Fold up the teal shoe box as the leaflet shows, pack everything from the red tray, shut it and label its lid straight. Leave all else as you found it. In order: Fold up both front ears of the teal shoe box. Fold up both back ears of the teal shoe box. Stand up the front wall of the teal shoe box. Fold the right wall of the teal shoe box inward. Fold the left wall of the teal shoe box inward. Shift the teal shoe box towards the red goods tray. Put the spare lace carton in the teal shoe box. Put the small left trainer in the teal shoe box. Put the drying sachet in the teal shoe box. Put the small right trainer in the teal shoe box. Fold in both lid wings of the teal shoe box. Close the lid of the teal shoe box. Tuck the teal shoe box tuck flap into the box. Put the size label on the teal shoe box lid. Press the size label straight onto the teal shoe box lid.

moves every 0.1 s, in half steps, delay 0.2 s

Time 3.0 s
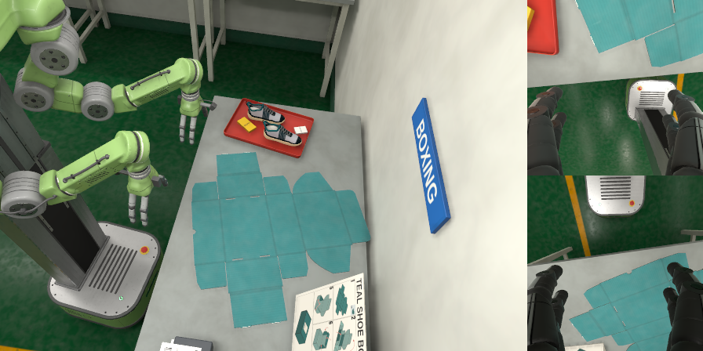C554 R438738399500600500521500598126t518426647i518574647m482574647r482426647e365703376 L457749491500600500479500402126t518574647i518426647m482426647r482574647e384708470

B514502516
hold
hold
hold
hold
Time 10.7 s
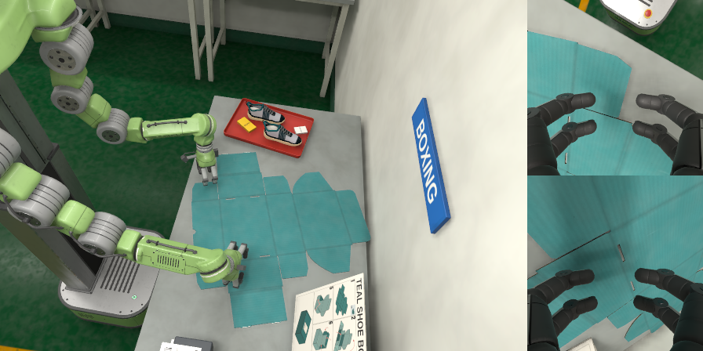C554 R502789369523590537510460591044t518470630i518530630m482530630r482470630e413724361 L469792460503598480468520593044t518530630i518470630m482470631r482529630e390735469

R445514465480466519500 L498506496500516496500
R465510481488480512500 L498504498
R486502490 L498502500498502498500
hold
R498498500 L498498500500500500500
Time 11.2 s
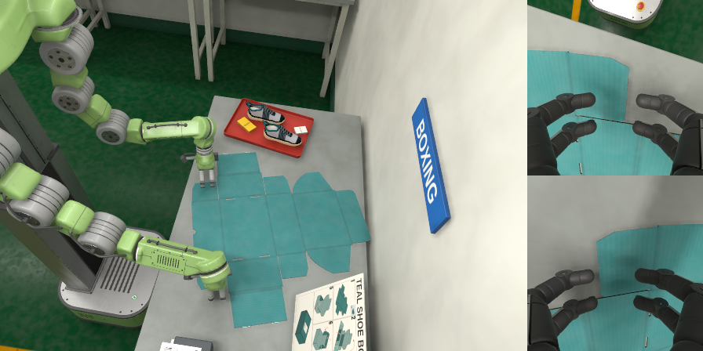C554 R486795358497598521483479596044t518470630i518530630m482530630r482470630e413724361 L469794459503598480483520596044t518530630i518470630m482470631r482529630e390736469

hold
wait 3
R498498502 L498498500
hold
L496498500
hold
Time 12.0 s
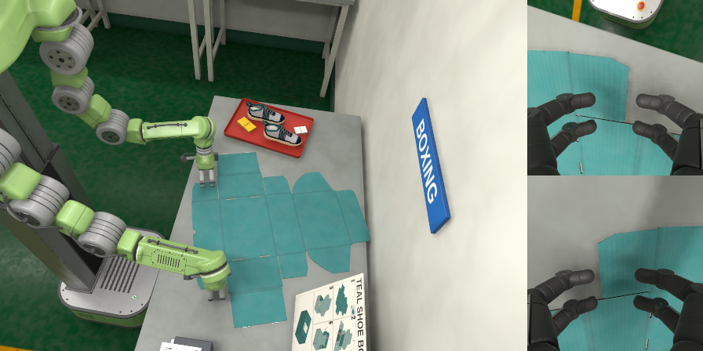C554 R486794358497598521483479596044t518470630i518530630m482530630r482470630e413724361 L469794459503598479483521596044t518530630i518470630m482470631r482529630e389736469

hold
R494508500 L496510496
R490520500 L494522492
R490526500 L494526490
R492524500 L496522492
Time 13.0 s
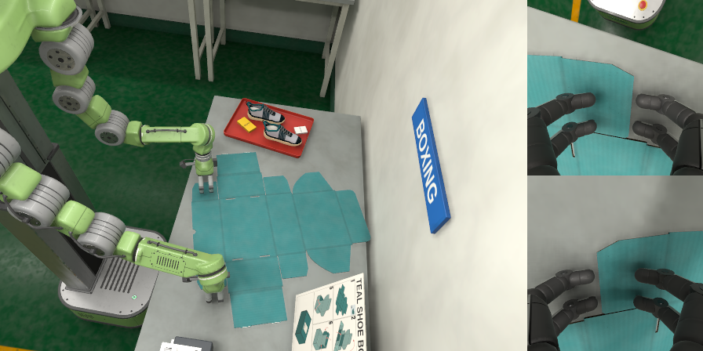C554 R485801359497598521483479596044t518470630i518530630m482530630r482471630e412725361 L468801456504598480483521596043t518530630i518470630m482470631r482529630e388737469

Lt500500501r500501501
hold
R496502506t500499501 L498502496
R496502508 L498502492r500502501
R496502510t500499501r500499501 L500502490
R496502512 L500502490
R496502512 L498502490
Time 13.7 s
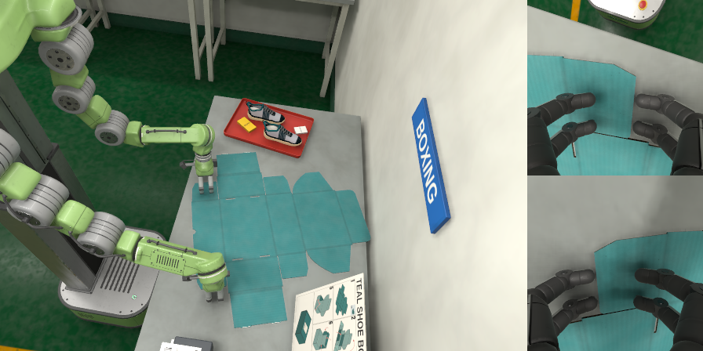C554 R485801360497598520483480596044t518470630i518530630m482530630r482470630e412725361 L468801456503598480483520596043t518530630i518470630m482470631r482530630e389737469

R494502510t500500501 L498502490t500500501
R494500510t500500501i500499500m500499500r500501500 L498500492
R488498510502502500500t500503500i500495499m500495499r500506498 L496496498498502500500i500503499m500503499r500496499
R465498521502508500500t500505499i500494499m500494499r500508498 L490496514498508500500t500496499i500506498m500506498r500492498
R439498532502514500500r500508497 L485498530498514500500
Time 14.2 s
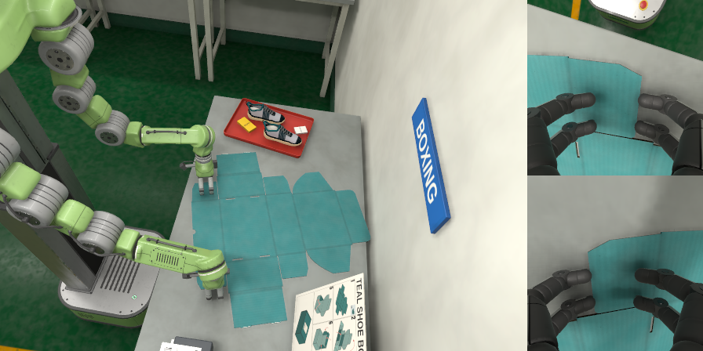C554 R484800361497598520483480597047t518466632i518529630m482529630r482467631e411726362 L468800454503598480483520597046t518533631i518470630m482470631r482532631e389737469

R425498538500516500500t500506498i500497499m500497499r500509497 L483498534498516498500t500495498
R423498540502518500500i500498499m500498499r500509497 L485498534498518498500i500501500r500493498
R425500540502520500500 L491498530498520500500
R425502540502520502500t500504499i500501500m500501500r500506498 L495498528500520500500
R427502540502520502500t500502500i500503501m500503501r500504499 L499498524500520500500t500496499m500499501
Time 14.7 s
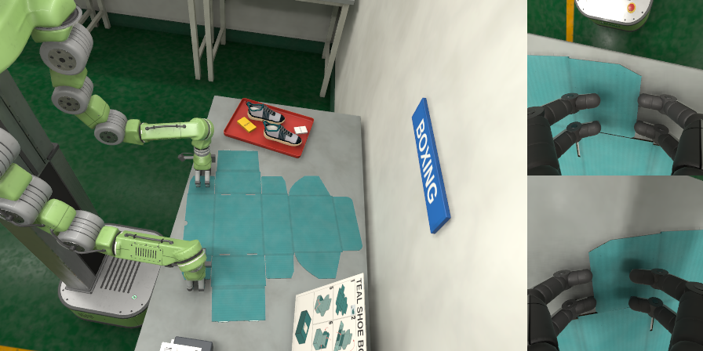C554 R469800368500598520496480598040t518468631i518523629m482523629r482469631e395733366 L465800463501598479496521598040t518532631i518476629m482476629r482532631e387737469

R433500538502520500500i500504501m500504501 L497498520500520500500t500497499i500499501r500495499
R455494527502512500500r500503499 L496492510500514500500i500498501m500498501r500496499
R480486517t500503499r500505499 L496486500t500498499
R496480508t500505498i500498499m500498499r500508497 L498482494m500498500
R500476508t500507498i500496499m500496499r500510497 L498478490t500497499m500499500r500495499
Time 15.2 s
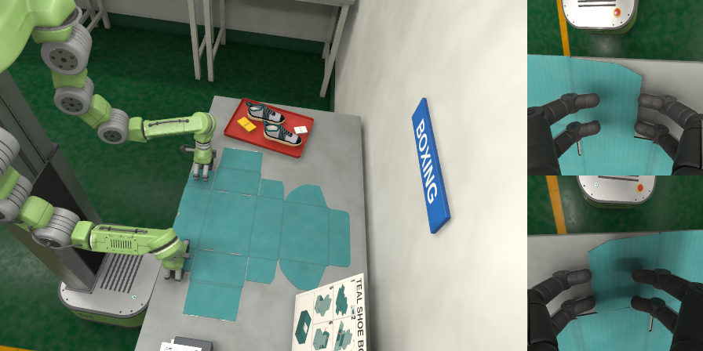C554 R454799375503598520511480597044t518467632i518527629m482527629r482467631e375737370 L464798469498598480511520597042t518533631i518475630m482475630r482532631e389736470

R502470512i500495499m500495499 L498470486t500496499i500501500m500501500r500494499
R503462520i500497499m500497499 L498464482t500495498i500502499m500502499r500492498
R503458528t500504499i500500501m500500501r500507499 L495460474t500494498
R503458536t500503499i500503501m500503501r500505499 L493460466
R503462544t500502500i500504501m500504501r500504500 L493462456t500495499r500493499
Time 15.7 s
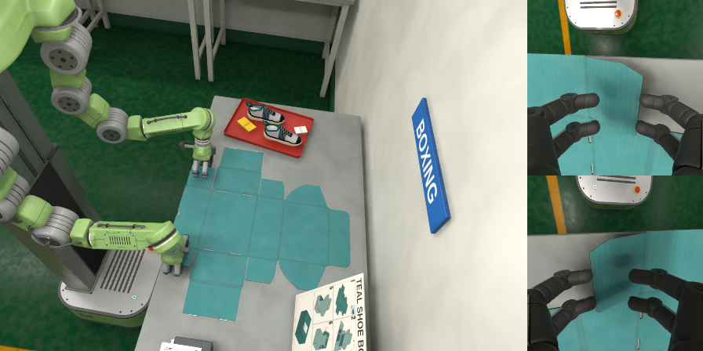C554 R454791377503598519511480597038t518468631i518522628m482522628r482469630e375735370 L464791467498598481511520597043t518534631i518475629m482475629r482533631e389735470

R503466550504500500500i500504501m500504501r500503500 L491468450t500496500i500499501m500499501r500495500
R503474556t500501501r500502501 L491476444t500498501i500498501
R506484560508500500500t500502500r500504500 L490484440492500502500t500497501i500497501m500498501
R506498562518500500500t500504500i500499499m500499499r500505500 L490498436480500505500m500498500r500498501
R506510564530500499500i500499500m500499500r500503501 L490510436468500505500t500500502i500498501m500497501r500500502
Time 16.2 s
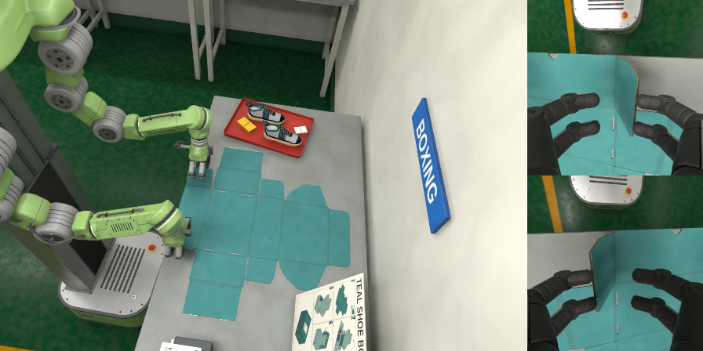C554 R455780389503598520511479597041t518470629i518527630m482527630r482471629e378732372 L463780455498598480511520597039t518529629i518474630m482475630r482528628e389732469

R506522562538500497500t500499502i500501500m500501500r500499502 L490524438462502505500i500498501
R504534558540500497500t500496504r500495504 L491534444462502507500
R505534552540500495500t500496502i500504501m500504501r500493503 L497532448460500505500t500503501i500497500m500498500r500504502
R505530544538500495500i500503501m500503501r500495502 L493530454460500503500i500498500m500498500r500503501
R501534534536500495500r500495502 L491532464464500503500r500503501
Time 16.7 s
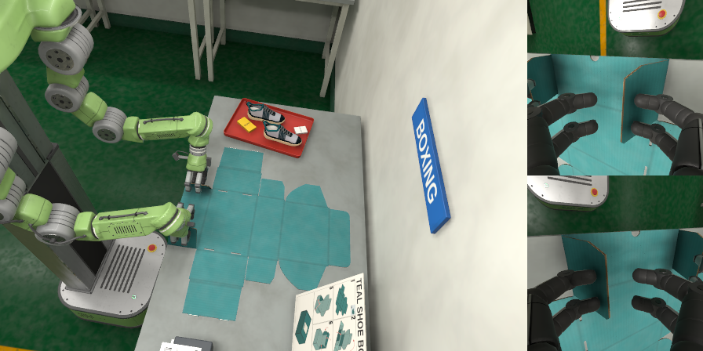C554 R457784404505589545510455588040t518472630i518527630m482527630r482473629e377734372 L461784440494589455510545589041t518529631i518472631m482472630r482528630e388733469

R499536526532500495500 L493534476468498503500r500503501
R498532514522500495500 L496532488478498501500
R498524502512500498500 L498526496490500500500r500501500
R498500498500502500500r500501499 L498500500502500500500r500499499
R498480498488500502500r500502499 L498480500510500500500
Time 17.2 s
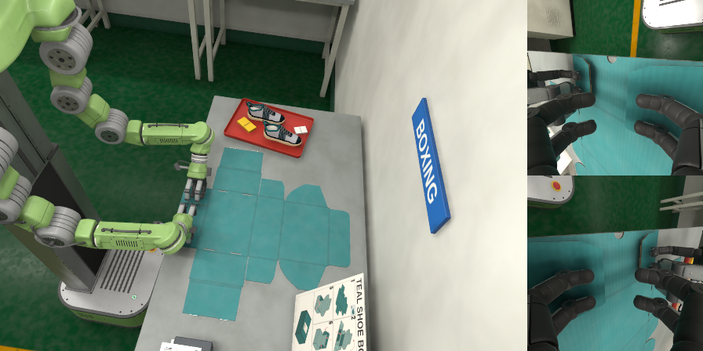C554 R458792411508574567508433573043t519471630i518530631m482530631r482468632e377737371 L460792433492574433508567574042t519529630i518470631m482470630r482532631e389736470

R500448498476500503500 L500448502522500495500
R500424494468500503500 L500424504532500495500t500501501r500499500
R502420490466500503500r500501500e522486507 L506420508534500495500
R515428480468500503500 L518430516532500497500
R543454461474500503500 L549456529526502497500e558484494
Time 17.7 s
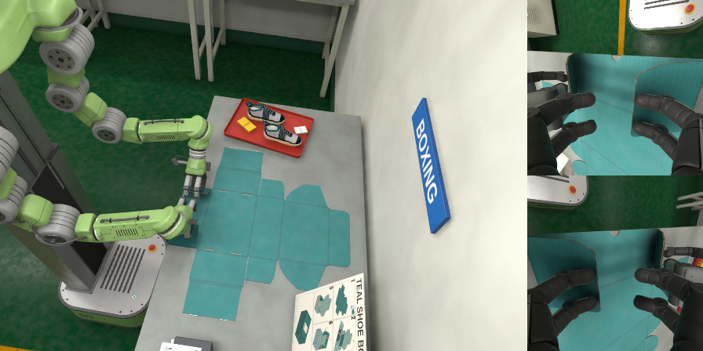C554 R458779410506587550510450586044t518470631i518530631m482530631r482470631e378734372 L461779434495587450510550586044t518530631i518470631m482470630r482530630e388733468

R567480442482500502500 L579480540518502500500t500499499e582486498
R576498430486500502500 L591498544512500500500
R574506424488500502500 L587506542512500500500
R558520416488500502500 L573520530512500498500
R542530411490500500500 L561530518510500496500
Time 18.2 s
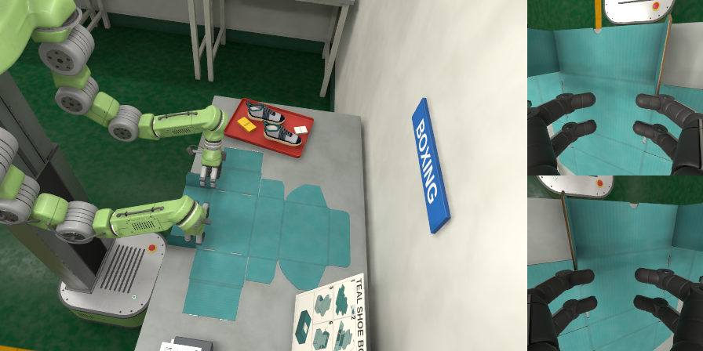C554 R472774396504593536511464593044t518470631i518530631m482530631r482470631e392731372 L478774443495593464510536593043t518530630i518470631m482470630r482530630e402729468

R536538407490502498500 L552538513510502496500
R536540405490502498500 L552540513510502496500
R538542407490502500500 L554544511510502498500
R538544407490502500500 L556544511508500498500
R536542411490502500500 L554542511508500496500
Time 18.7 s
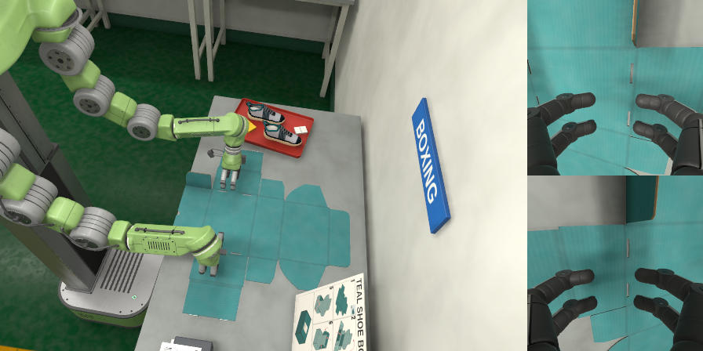C554 R484783372503596528512472595044t518470631i518530631m482530631r482470631e405727366 L494783449496596473512528595043t518530630i518470631m482470630r482530630e418726468

R532538417490502498500 L548538511508500496500
R522526437 L534528507506502496500
R513516460494502498500 L520516505506502498500
R506506482 L506506502504500498500
hold
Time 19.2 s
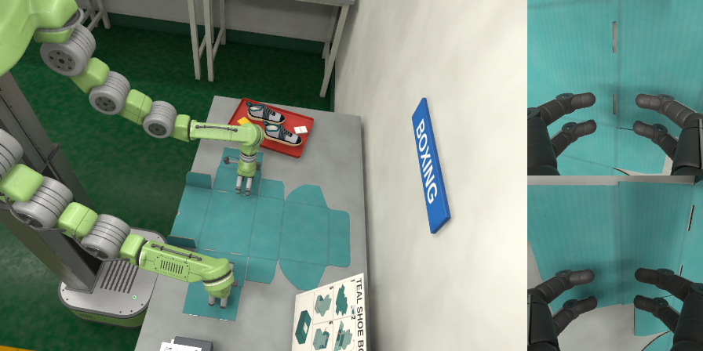C554 R493793352503598522513478597044t518470631i518530631m482530631r482470631e416722358 L507793451496598478514522597043t518530630i518470631m482470630r482530630e432721467

L496500500
hold
B501501500
B507504501
B518510503
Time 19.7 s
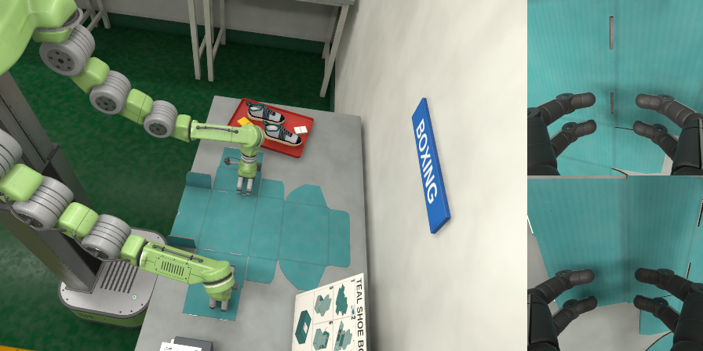C554 R494793351503598520514479597044t518470631i518530631m482530631r482470631e418721357 L508793451497598480514521597043t518530630i518470631m482470630r482530630e433720467

L502500502 B530517505
B537522506
B540524507
R502502504 B536522506
B527516505
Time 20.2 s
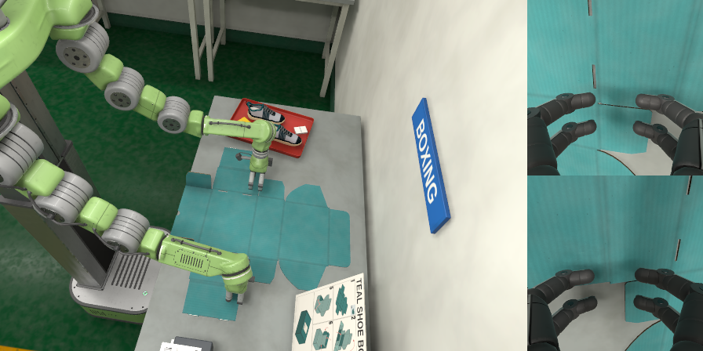C554 R508793358503598521512479597044t518470631i518530631m482530631r482470631e430720363 L521793459497598480512520597043t518530630i518470631m482470630r482530630e444720473

B514509503
hold
hold
hold
hold
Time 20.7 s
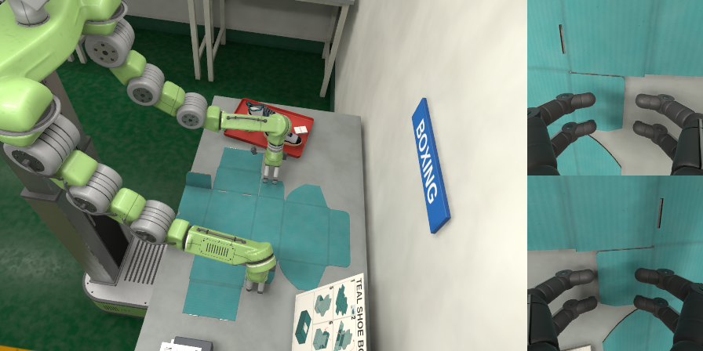C554 R519793365503598520511479597044t518470631i518530631m482530631r482470631e442721370 L530793466498598480511521597043t518530630i518470631m482470630r482530630e455721479

hold
hold
hold
hold
hold
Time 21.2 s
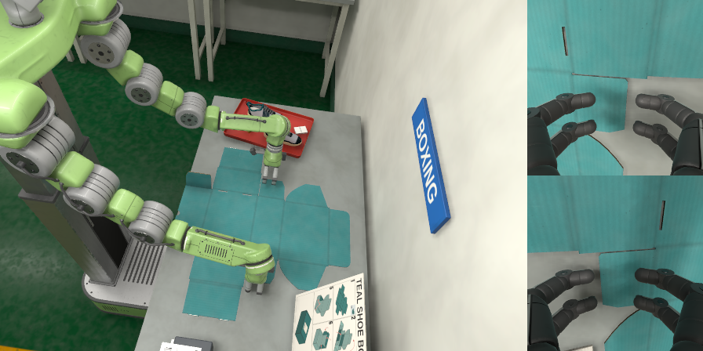C554 R520794365502598520511480597044t518470631i518530631m482530631r482470631e443721369 L531794466497598480511521597043t518530630i518470631m482470630r482530630e456720479

hold
R498510500e510480498 L498510496e510478498
R498522502 L500522496
R498530504 L500530494
R496532504 L496532492
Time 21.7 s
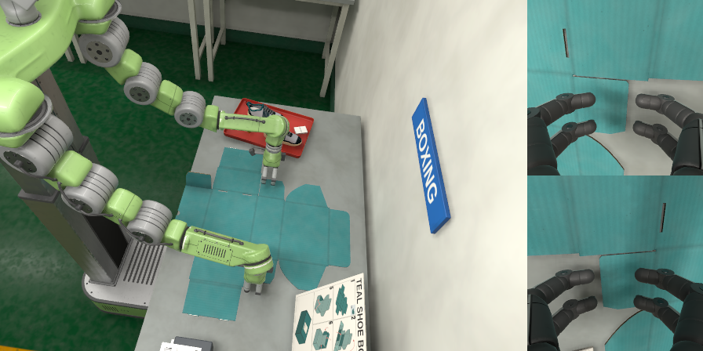C554 R519795365503598521511479597044t518470631i518530631m482530631r482470631e443720369 L530795465497598480511521597043t518530630i518470631m482470630r482530630e456719479

R496522504 L498522492500500498500
R496512506 L496512494
R498504510 L496504492
R498502514 L494502488
R498502514 L496502486t500501501
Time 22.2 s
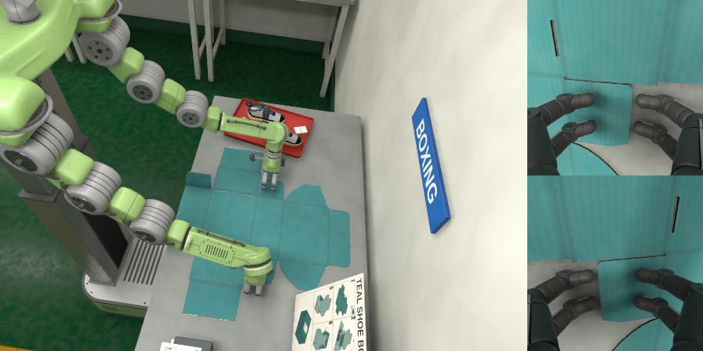C554 R519801366503598520511480597044t518470630i518530631m482530631r482470630e445719369 L531801464498598480511520597043t518529630i518470631m482470630r482530630e458718479

R498502514 L496500488
R496500512t500501501 L496498490r500500501
R490496508 L490496494
R464498509t500504500 L464496499t500497500
R436498512 L434498504t500496500r500497500
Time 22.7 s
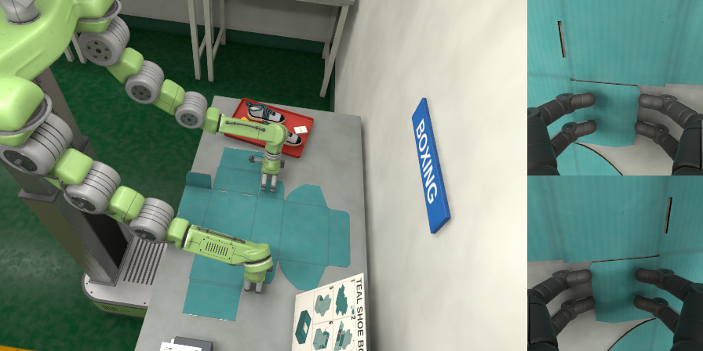C554 R519800368503598520511480597047t518467631i518530631m482530631r482468631e444719371 L530800462498598480511520597047t518533631i518470631m482470630r482532631e457718477

R418498514t500505499r500503500 L416498504t500495499
R414498514t500506499 L414498504r500496499
R418500514r500504499 L418500504t500494498
R424500514t500507498 L422500504r500495499
R424502514r500505499 L424502504t500493498
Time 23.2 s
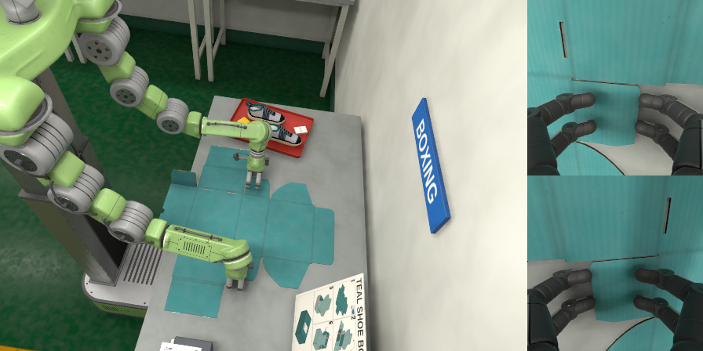C554 R501800370503598520511480597047t518467632i518530631m482530631r482468631e424730374 L511800464498598480511520597047t518533632i518470631m482470630r482532631e436729479

R424500514t500508498 L424500504
R422500514 L420500502t500492497r500494498
R426498514t500508497r500505498 L424498502
R450494513 L448494499t500491497
R478488511r500505498 L476488495r500494498
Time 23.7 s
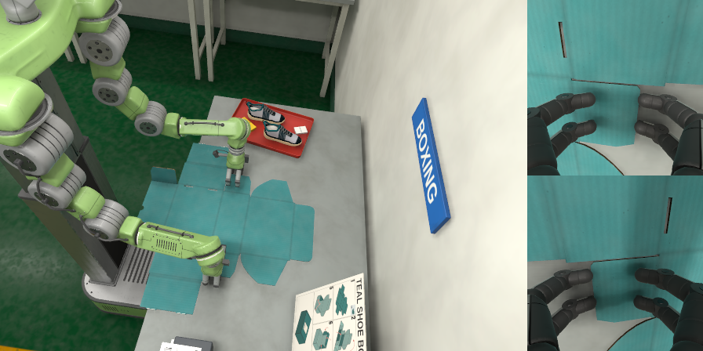C554 R483800372503598520511480597046t518468632i518530631m482530631r482469631e408734377 L494800466498598480511520597046t518532632i518470631m482470630r482532631e420733480

R496482510t500509497 L496482490t500491497
R500480512r500505498 L500478488e500502498
R502472516t500509497 L498472484r500493498e500502498
R501466522 L495466480t500490496e500500498
R501462528t500510497r500506499 L495462472
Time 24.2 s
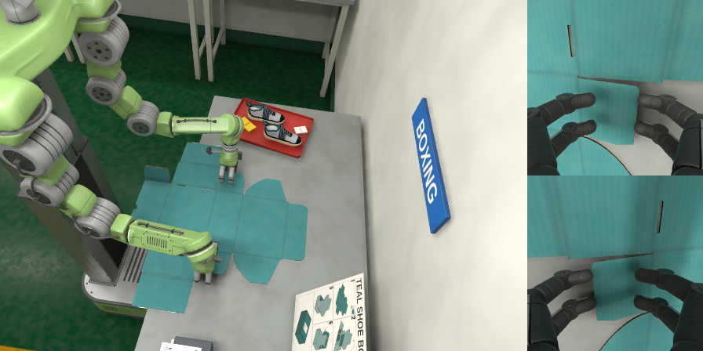C554 R479796372502598519511480597046t518468631i518530631m482530631r482469631e402735379 L490796466498598481511520597046t518532631i518470631m482470630r482531631e414734480

R501462536t500510497 L493462466t500490497
R501464544 L493464458
R503468550t500509498 L493468452
R503476556r500502501 L491474444t500494500r500498502
R504484558506500502500t500504501r500499503 L490482442494500502500t500497501r500501503
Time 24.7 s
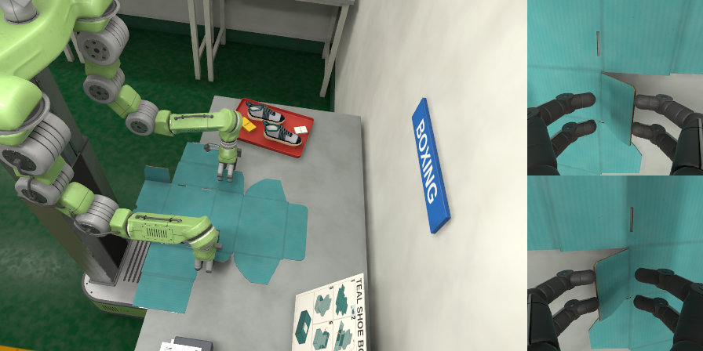C554 R480784380503598519511481598040t518474628i518530631m482530631r482475628e403732380 L489784458498598481511519597039t518525628i518470631m482470630r482525627e414732478

R504494560516500500500t500501502r500496504e502506504 L490494440484500502500t500499502r500504504e500496496
R504504560526500497500t500498503r500494505e498508502 L490504440474500505500t500502503r500506505e498504500
R504516562534500497500t500496504r500492506e496510500 L490516440468500505500t500504504r500508506e498504500
R504528560538500499500t500494504r500489506 L491528444464500507500t500506505r500511507
R505534554540500497500t500493504r500492503 L495530448460500505500t500506503r500507503
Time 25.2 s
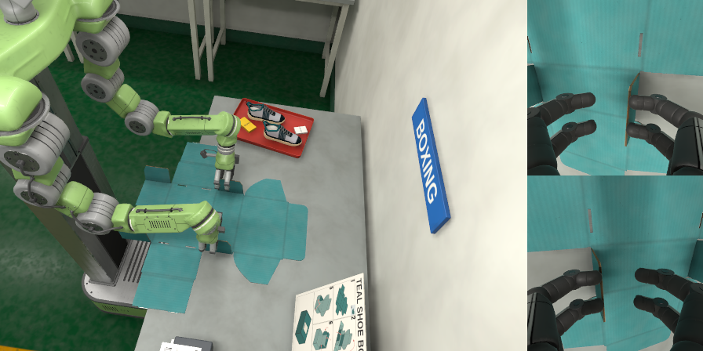C554 R481780394505595530510469595035t518479627i518530631m482530631r482479627e403732381 L487780444497595469511531594035t518522627i518470631m482470630r482521627e414731477

R505530546538500495500t500495502r500498499 L495528452460500503500t500505502r500502499
R501532540538500495500t500496501 L491532460462498503500t500504501
R499534534536500495500 L491534468466498503500t500502499r500499498
R498530518526502495500t500500499r500501499 L496532484474500503500
R498524504514502496500 L498524496486500500500
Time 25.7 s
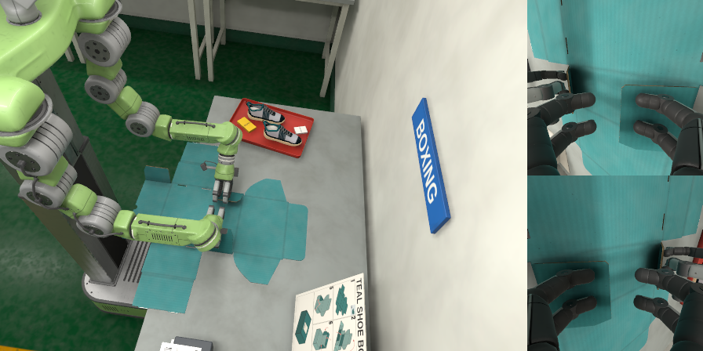C554 R483789407506580560509439579044t518470632i518530631m482530631r482469631e402735380 L485789431493580440509560579044t518530632i518470631m482470630r482531631e413734478

R500502498500500498500t500501499 L498502502498500500500t500499499
R498478498490500500500 L498478502510500498500
R498450498478500503500t500499500 L500450502522500497500
R498430496468500503500t500499500 L498430504532500495500
R498422496464500505500 L498422506536500495500
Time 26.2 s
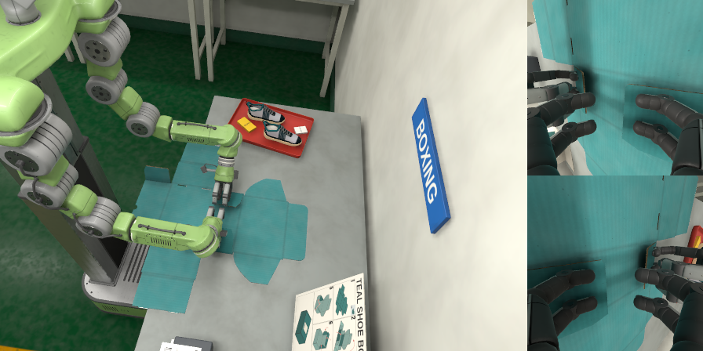C554 R483787408507579561509439579044t518471630i518530631m482530631r482470630e402735380 L486787430493579439509561579043t518530630i518470631m482470630r482530630e413734478

R498426494464500505500 L498426506536500495500e514482488
R498442492470500505500 L500442510530500497500e518488488
R500462488476500503500e514488506 L502462510524500499500
R500482492e512500504 L502482508514500500500
R498494498496498502500
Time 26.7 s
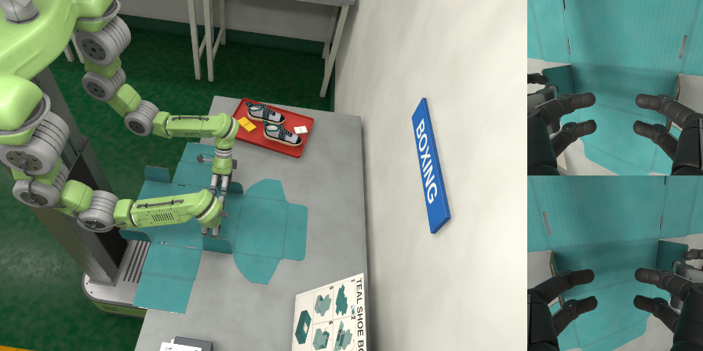C554 R482772405505593536511464593044t518470630i518530631m482530631r482470630e404730382 L486772433496593464510536593043t518530630i518470631m482470630r482530630e415730476

hold
R498500500500500500500
R498500500
hold
hold
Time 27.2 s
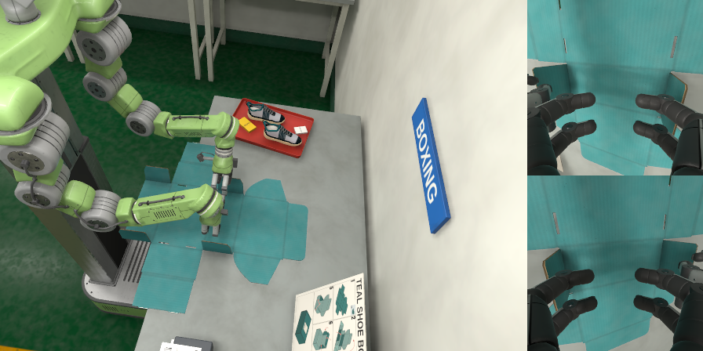C554 R482771405504594534511466593044t518470630i518530631m482530631r482470630e405730382 L486771434496594466510534593043t518530630i518470631m482470630r482530630e416730476

B494500500
B483500500
B470499500
B458499499
B448499499
R490494500 B441499499
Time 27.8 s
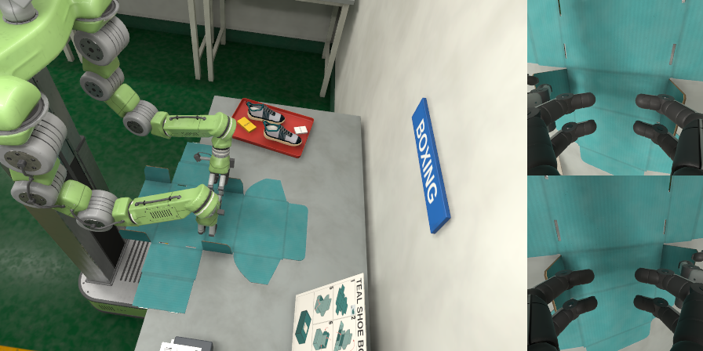C554 R478772405503594534511466593044t518470630i518530631m482530631r482470630e398730383 L481772434496594466510534593043t518530630i518470631m482470630r482530630e409730476

B436498500
B433498499
B434499499
B437499499
B442499499
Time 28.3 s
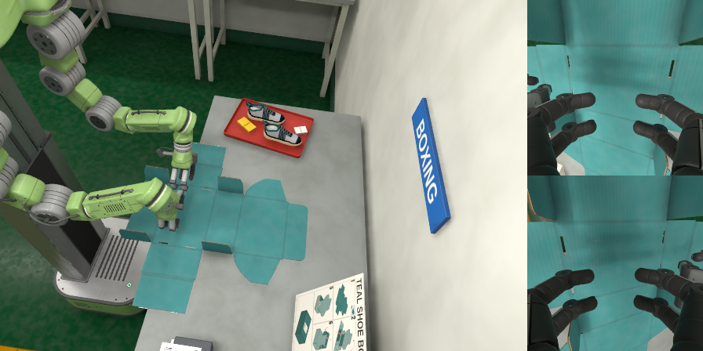C554 R445771408504594534511466593044t518470630i518530631m482530631r482470630e367730385 L448771437496594466511534593043t518530630i518470631m482470630r482530630e378730479

B448499499
B458499500
B469499500
B482499500
hold
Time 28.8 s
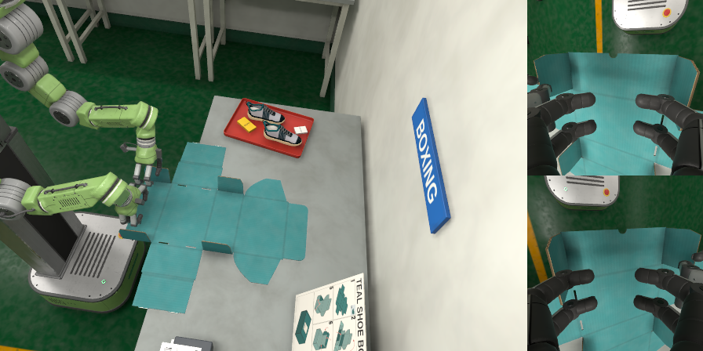C554 R415770410505594534511466593044t518470630i518530631m482530631r482470630e338730388 L418770439497594466511534593043t518530630i518470631m482470630r482530630e350730481

hold
hold
hold
hold
hold
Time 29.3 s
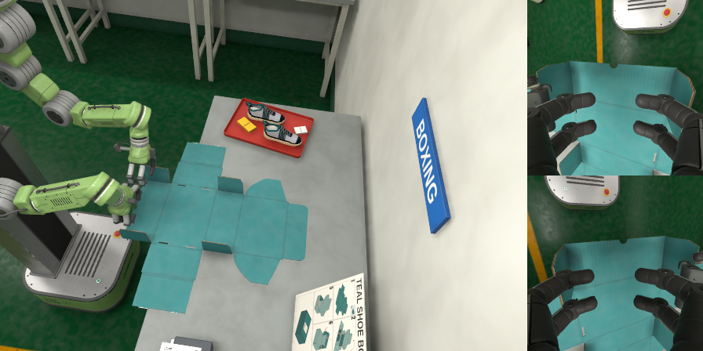C554 R412771410504594534511466593044t518470630i518530631m482530631r482470630e334730388 L415771439496594466511534593043t518530630i518470631m482470630r482530630e345730482

R502498488498502500500 L508502500502486500500
R517500472494504502500 L528510497504470502500
R537504447486506502500 L548518495506452506500
R550504425482510502500 L560524494506438506500
R554504413480512505500 L566526494508430506500
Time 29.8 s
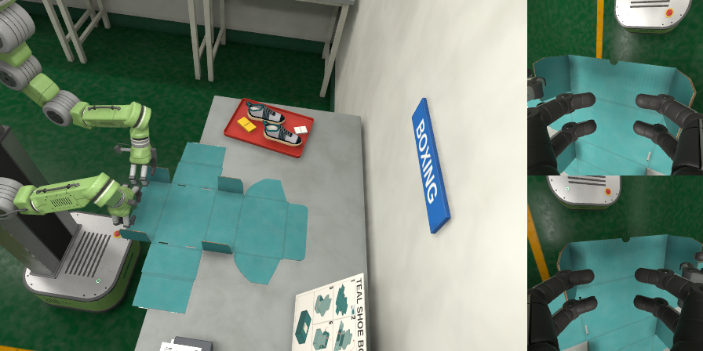C554 R412771408504595532513467594044t518470630i518530631m482530631r482470630e335730388 L417772439499594467501533594043t518530630i518470631m482470630r482530630e346730481

R554502409478514505500 L566524494508428506500
R554502407476514505500 L564522494508426504500
R554504409476512503500 L564524494510426504500
R546506411478514503500 L566524494510428504500
R530514417480516501500 L568524494508428504500
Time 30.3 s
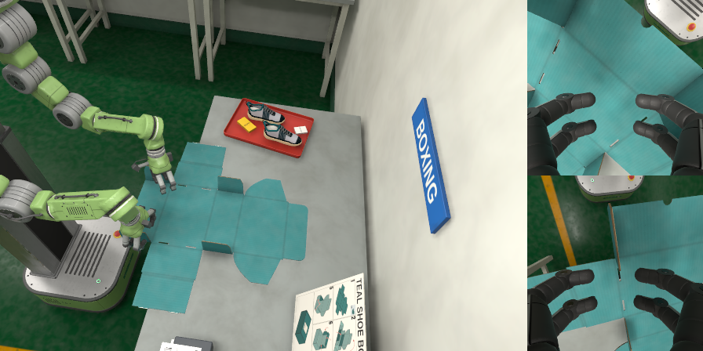C554 R427773385502599515524485596044t518470630i518530631m482530631r482470630e350726384 L435779438510597477444525579043t518530630i518470631m482470630r482530630e356728477

R494528428482518498500 L568524494508428506500
R460540439486520494500 L564526494508430506500
R433550450492524492500 L552538495508442502500
R417554454494526490500 L534554497506456500500
R413558456494526490500 L516560500502476500500
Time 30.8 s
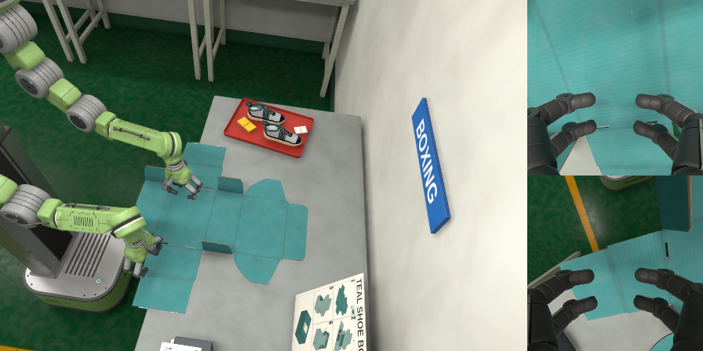C554 R429780363503600498540500592044t518470630i518530631m482530631r482470630e349729381 L455787437513599495404514525043t518530630i518470631m482470630r482530630e376719468

R415558458494524490500 L504556502
R423558460492524490500 L498546502
R435560466490524488500 L498532502
R459564477484522482500 L498524502
R484566488477520479500 L496526502t500501501
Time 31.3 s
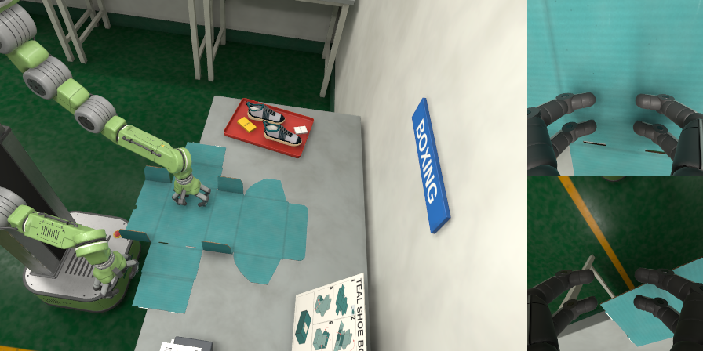C554 R408796351511599492560500580044t518470630i518530631m482530631r482470630e327736385 L458801436513599499402513511043t518529630i518470631m482470630r482530630e381717465

R500566494475518477500 L498526502
R506570494475518475500 Lt500502504r500501504
R506572492473520475500
R508568494475518477500 Lt500502505r500501505
R522550495482512482500 L496526504t500502505r500501505
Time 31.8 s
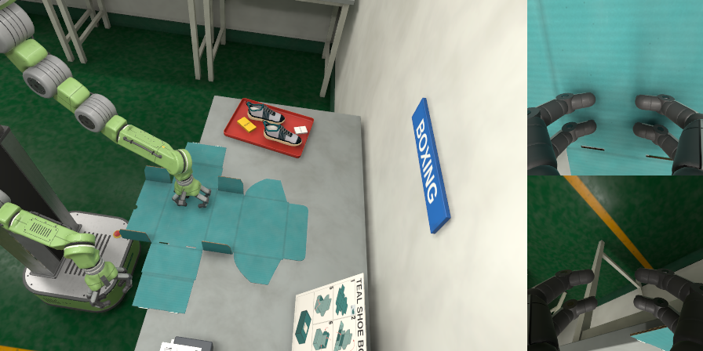C554 R404811347525593472572501569044t518470630i518530631m482530631r482470630e317738388 L458801436513599498402513511042t518529628i518470631m482470630r482530628e383716465

R538534497490506488500 Lt500502505r500501505
R554520495494504494500 Lt500503505r500501505
R556508495 Lt500503505
R546476497500500500500 Lt500503505r500501505
R524448501 Lt500503505r500501505
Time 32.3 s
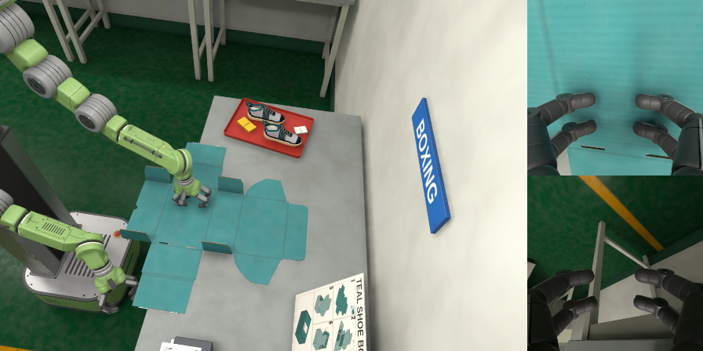C554 R412823344534583456579500561044t518470630i518530631m482530631r482470630e324740387 L459801436513599498401513511043t518529629i518470631m482470630r482530629e383716465

R510426506 Lt500503505r500501505
R504418510 Lr500501505
R506414516500498502500
R511414520502494504500 Lt500504505
R517416524504488508500
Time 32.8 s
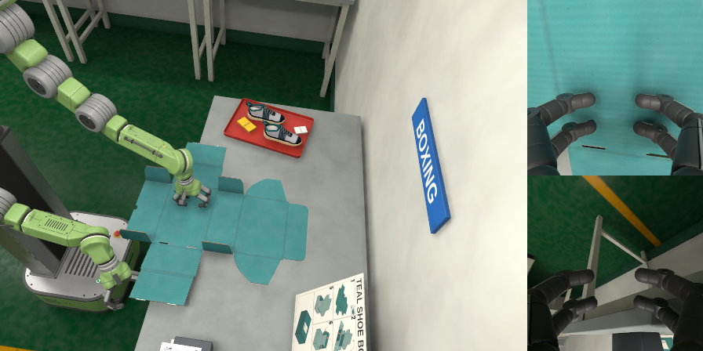C554 R416807346534584457579500561044t518470630i518530631m482530631r482470630e321739388 L459801436513599498401513511043t518529630i518470631m482470630r482530630e383716465

R521422527506484512500
R525436527508480516500e534496495
R529446525511474520500e546496491 Lt500504504
R533452523513470522500
R535458525513468522500 Lt500505504
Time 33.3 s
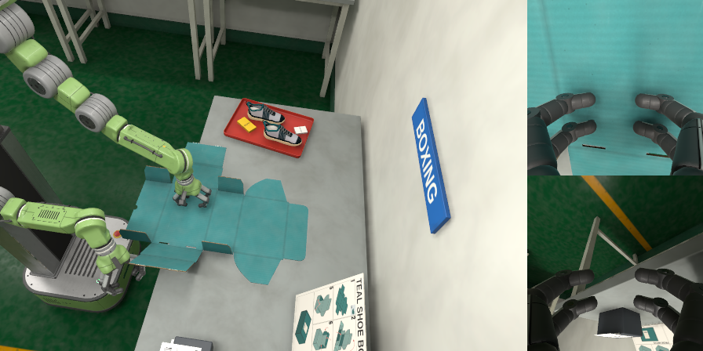C554 R419789352532587464571503570044t518470630i518530631m482530631r482470630e324737387 L459800436513599498401513511043t518529631i518470631m482470630r482530631e383716465

R535468531513468522500
R535476537513470522500
R535488543513470522500i500501500 Lr500501504
R537496549513470522500
R535506551513470522500
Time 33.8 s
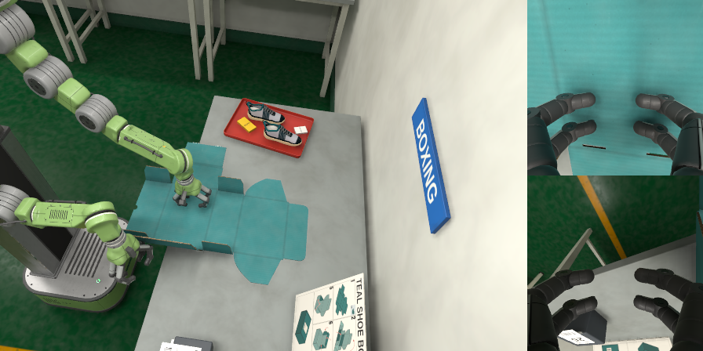C554 R427779361522596482546506589044t518470630i518529631m482530631r482470630e341733384 L459800436513599499401513511043t518530631i518470631m482470630r482531631e383716465

R533512553511472520500
R531520553508476516500i500501500
R529526553508480514500
R523526545506486512500i500501500
R517520534504490508500
